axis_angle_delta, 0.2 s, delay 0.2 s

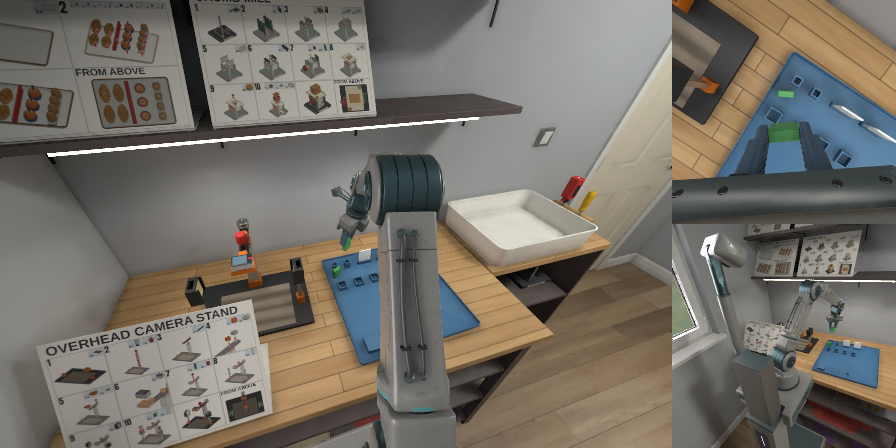R 643 -111 219, 20 15 -97, 61 -79 1, 32. Base. Camera 7 124 776, 77 -24 -59, -30 -96 0

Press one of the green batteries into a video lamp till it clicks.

position: -2.5 10.6 3.9; rotation: 0.02 0.01 1.00 31.1; gripper: 0.0
base: 0.0 0.0 0.0
